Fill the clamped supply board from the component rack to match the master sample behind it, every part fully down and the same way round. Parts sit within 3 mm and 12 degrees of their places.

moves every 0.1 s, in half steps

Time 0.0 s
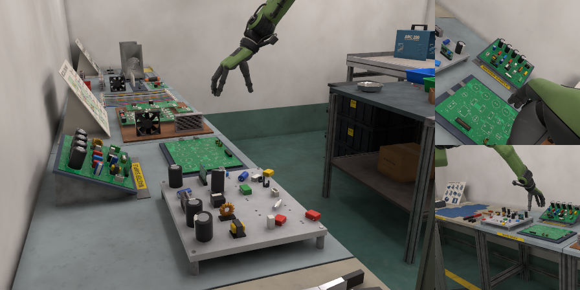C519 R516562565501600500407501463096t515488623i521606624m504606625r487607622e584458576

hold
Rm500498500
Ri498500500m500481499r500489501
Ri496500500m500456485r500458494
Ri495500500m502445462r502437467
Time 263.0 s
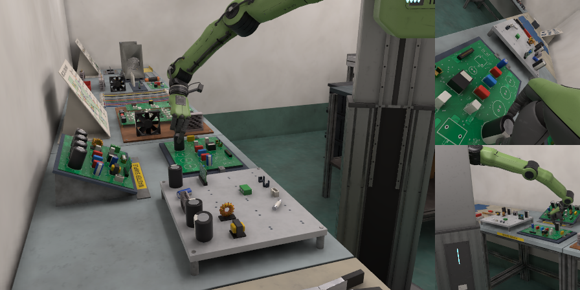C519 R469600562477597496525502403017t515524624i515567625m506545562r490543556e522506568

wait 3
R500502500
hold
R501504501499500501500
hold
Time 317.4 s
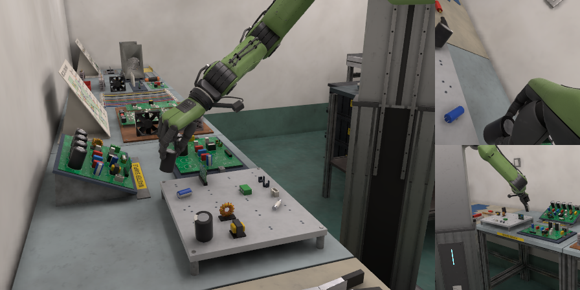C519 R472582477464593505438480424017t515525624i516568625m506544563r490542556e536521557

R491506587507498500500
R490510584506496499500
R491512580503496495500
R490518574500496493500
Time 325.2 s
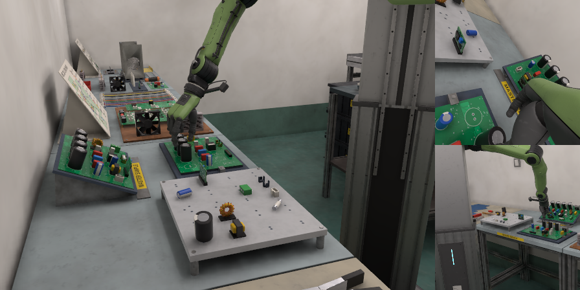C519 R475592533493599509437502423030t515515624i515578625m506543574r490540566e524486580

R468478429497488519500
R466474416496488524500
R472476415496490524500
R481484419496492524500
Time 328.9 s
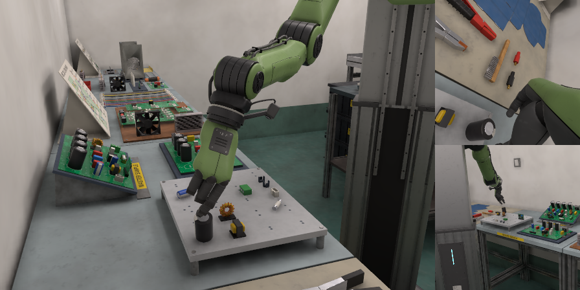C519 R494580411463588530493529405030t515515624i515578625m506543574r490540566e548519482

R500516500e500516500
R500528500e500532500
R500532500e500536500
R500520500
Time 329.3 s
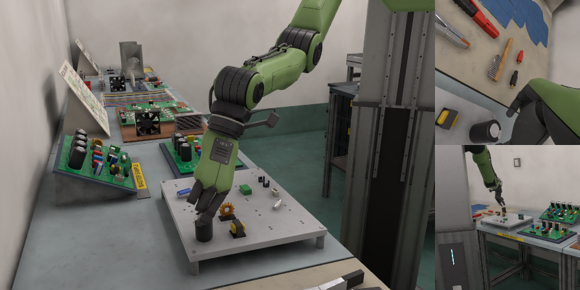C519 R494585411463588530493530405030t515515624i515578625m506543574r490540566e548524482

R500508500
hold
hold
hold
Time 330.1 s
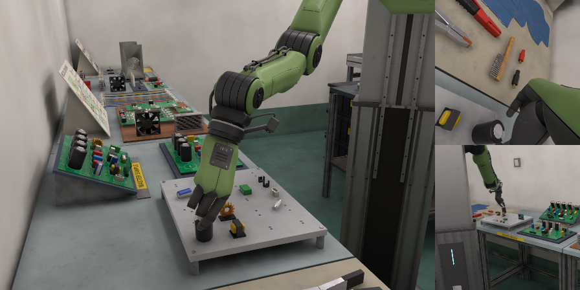C519 R495587411463588530493529405030t515516624i515578625m506543574r490540566e549524482

R498514506
R497518508500502500500
R497518508
R499516504
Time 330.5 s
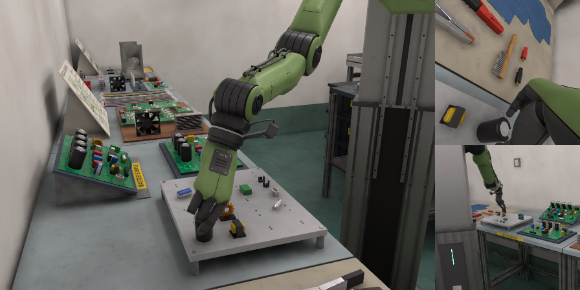C519 R494590413463588530492529405029t515516624i515578625m506543574r490540566e548525482

R501514503
R502510501
R502506501
hold
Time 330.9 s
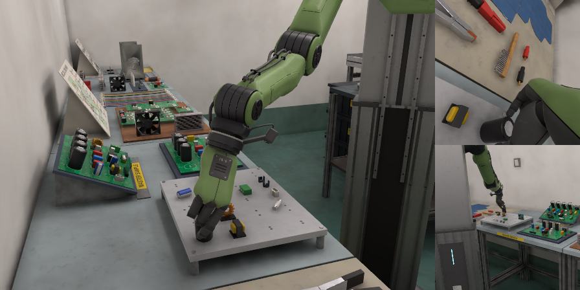C519 R494592413463588530492529405029t515516624i515578625m506543574r490540566e548525482

hold
hold
R499500502t500505500i500495500
hold
Rt500505500i500495500
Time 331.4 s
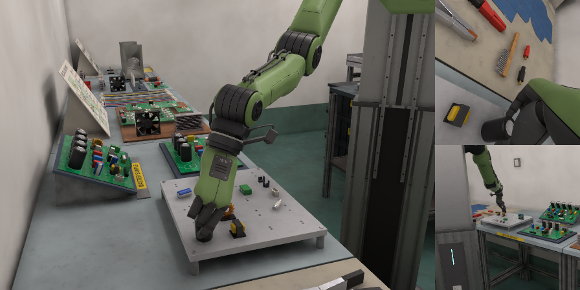C519 R494592414463588530492529405024t515519625i515574625m506543574r490540566e548525482

Rt500504500i500495500
Rt500504500i500495500
Rt500504500i500495500
Rt500500499i500495500
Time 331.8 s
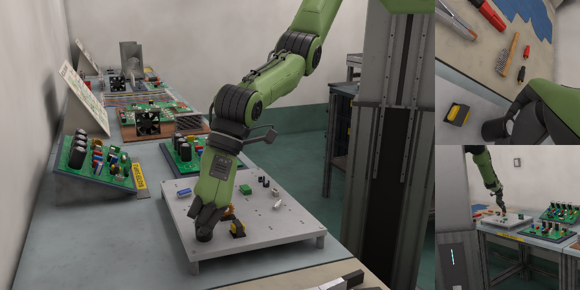C519 R494592414463588530492529405019t515523625i515570625m506543574r490540566e548525483

Rt500507499i501493499r500500499
Rt501515496i502487496m500500497r500500497
Rt502522494i503482494
Rm500500497r500500497
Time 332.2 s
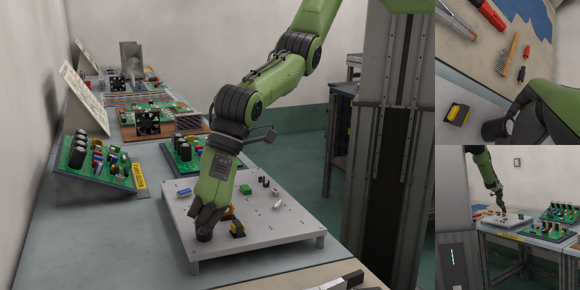C519 R494593414463588530492529405017t515524624i515568625m507543572r490540563e548525483

Ri503481495m500500497r500500497
R500500500i503481494m500500497
Rm500500497r500500497
hold
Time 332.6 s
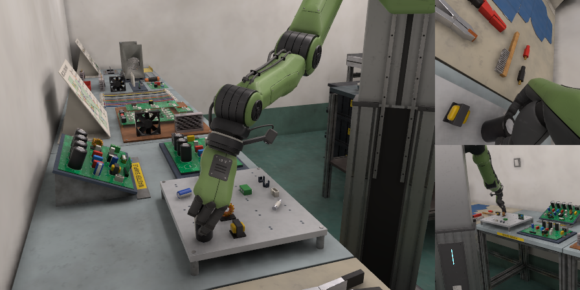C519 R494592414463588530492529405016t515525624i516568625m507543568r490540560e548525483

Rm500500497r500501497
hold
R500494500
R499486502t502520495m500501498r500501499
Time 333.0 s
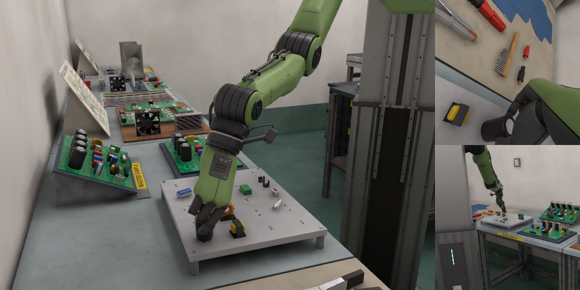C519 R494592414463588530492530405016t515525624i516568625m507543565r490541557e548525483

R495478504499504502500
R493474507496506502500
R488474514493510503500m500501499r500501499
R486478522493512503500
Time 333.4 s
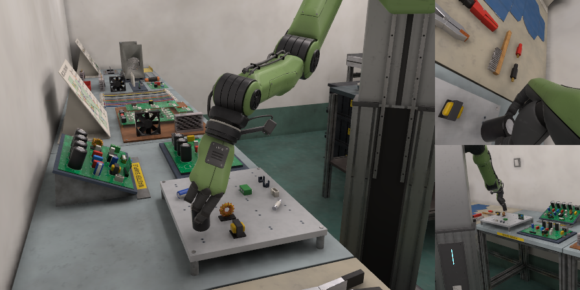C519 R492587416463588529486526404017t515525624i516568625m507545563r490542556e548527486

R480480530493514503500
R479480536493516503500
R473480545495518504500
R468482556497518505500
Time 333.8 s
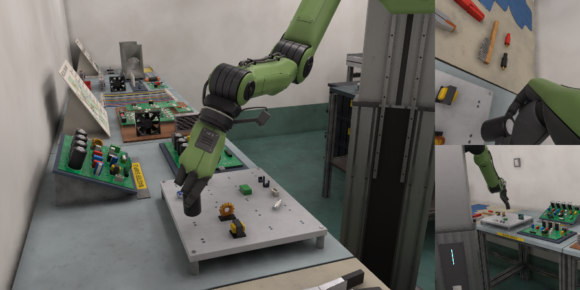C519 R487583424465589530474522406017t515525624i516568625m507545563r490543556e547531494

R464490570498520506500
R460496584503520507500
R456500589506520506500
R456502589507520507500
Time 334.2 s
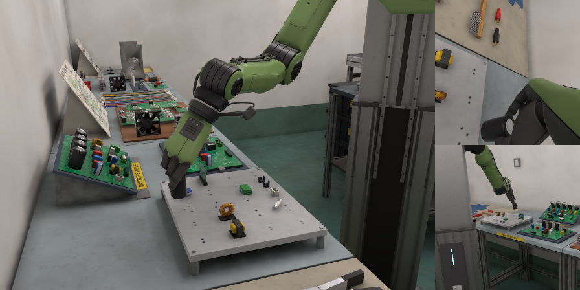C519 R479582441465586536460522411017t515525624i516568625m507545563r490543556e543533506

R458506590508518505500
R460506591510518507500
R461504592510518507500t503520494
R466500592509518508500
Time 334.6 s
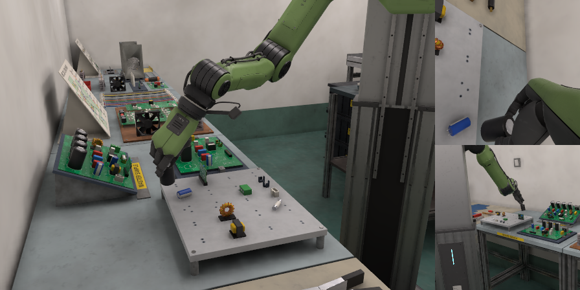C519 R471583460467582546448525418017t516525624i516568625m507545563r490543556e538533518

R474496595506518509500
R482492593506520509500
R492488586503518509500
R500486574499518509500
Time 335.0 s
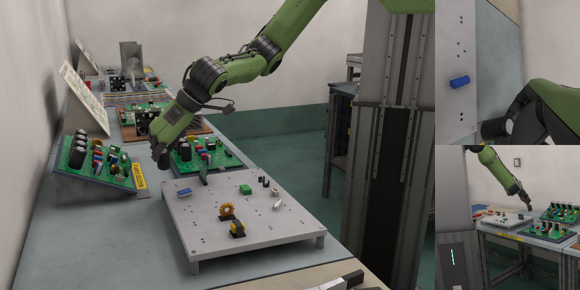C519 R468582479468579552436523426017t516525624i516568625m507545563r490543556e535531533

R508486560496516509500
R514488552495514508500
R522492543493512507500
R526492536490512505500
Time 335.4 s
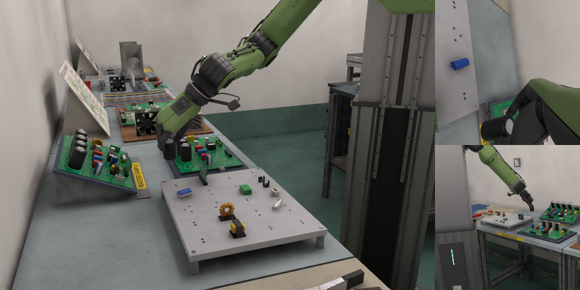C519 R471579489469580551428516432017t517525624i516568625m507545563r490543556e534528547

R532492531488514504500
R536494529487514501500
R542498527486514500500
R545502527483514501500
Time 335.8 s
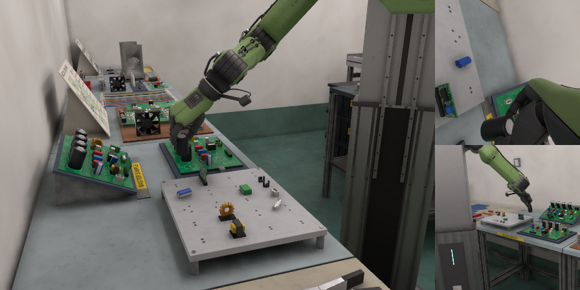C519 R479579495473585545422508438017t517525624i516568625m507545563r490543556e534525557

R547508531482518498500
R546514535481522497500
R536522543481526497500
R522528550482530498500
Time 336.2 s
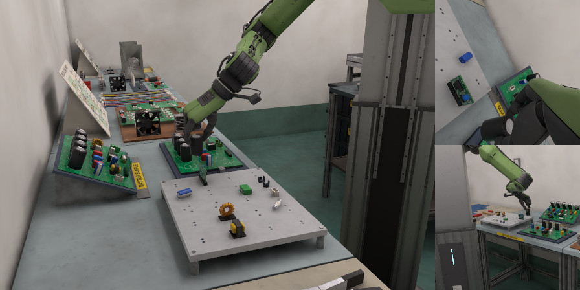C519 R488582503481591536413502451017t517525624i516568625m507545563r490543556e536520567

R505536558487532498500
R490540563491534499500
R478540562496532502500
R473536559498526503500
